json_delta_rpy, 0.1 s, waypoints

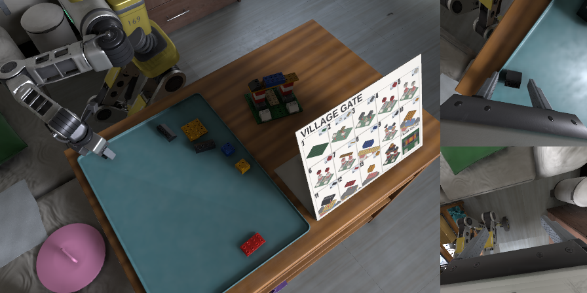R 281 -371 887, 0 0 -100, 0 -100 0, 110. L 234 396 810, -19 -9 -98, -42 91 0, 62. Base. Camera 202 1066 1735, -25 -44 -86, -83 55 -4

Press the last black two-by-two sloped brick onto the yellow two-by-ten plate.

{"right": {"position": {"x": -0.1, "y": -0.1, "z": -0.2}, "rotation": {"roll": -0.1, "pitch": 0.1, "yaw": 0.0}}, "left": {"position": {"x": 0.2, "y": -0.1, "z": 0.5}, "rotation": {"roll": 0.0, "pitch": 0.0, "yaw": -0.8}}, "base": {"forward": 0.2, "left": 0.0, "turn_left": 0.0}}
